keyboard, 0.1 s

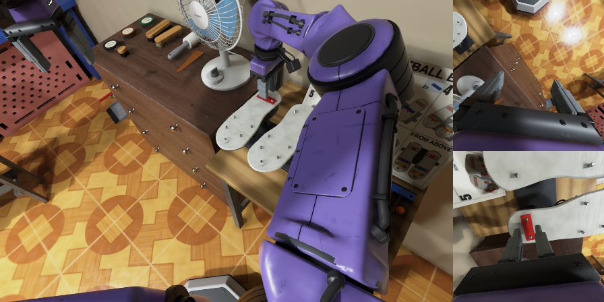R 61 495 540, 0 100 1, -66 0 -75, 28. L -383 265 442, 0 100 0, -100 0 -10, 94. Base. Camera 681, -10 83 55, 99 13 0

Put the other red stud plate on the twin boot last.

R> d9 r9 s16 e4
